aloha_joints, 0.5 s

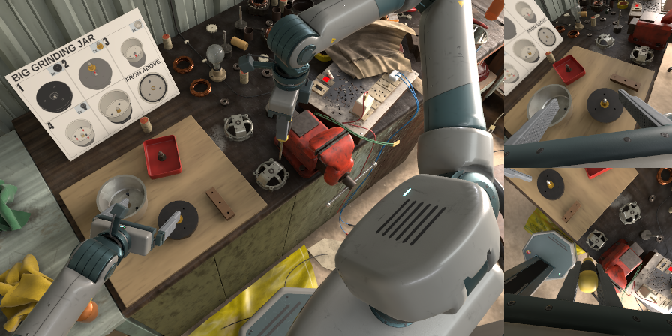R joints 115 47 -96 130 -68 89 -128, 436 -202 329, -1 0 -100, 49 -87 0, 29. L joints 69 58 -84 128 -119 44 18, 560 130 162, 39 -59 -70, -84 -54 -1, 127. Torso joints 698. Base. Camera 109 201 1080, 35 -33 -88, -68 -73 0
[1.208, 1.017, -1.458, 2.235, -2.075, 0.766, 0.314, 0.99, 2.008, 0.821, -1.671, 2.271, -1.194, 1.556, -2.226, 0.23, 0.698, 0.000, 0.000, 0.000]

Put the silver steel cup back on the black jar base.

[1.063, 1.095, -1.485, 1.964, -1.985, 0.312, 0.055, 1.00, 2.007, 0.820, -1.672, 2.270, -1.195, 1.556, -2.226, 0.00, 0.698, 0.000, 0.000, 0.000]
